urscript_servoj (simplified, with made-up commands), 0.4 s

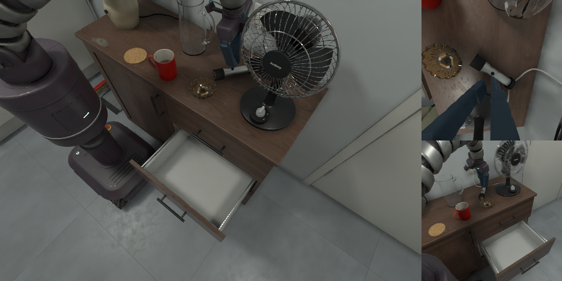R joints -49 21 3 8 -2 26 35, 539 504 550, 9 10 -99, -16 98 9, 14. Torso joints 113. Camera 852 -67 1109, -28 38 -88, 80 61 1
servoj([-0.8530, 0.3637, 0.0534, 0.1381, -0.0371, 0.4519, 0.6038])
rq_move(225)
set_torso([0.113])

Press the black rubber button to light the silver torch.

servoj([-0.9330, 0.3741, 0.1032, 0.1194, -0.0869, 0.4699, 0.6033])
set_torso([0.114])
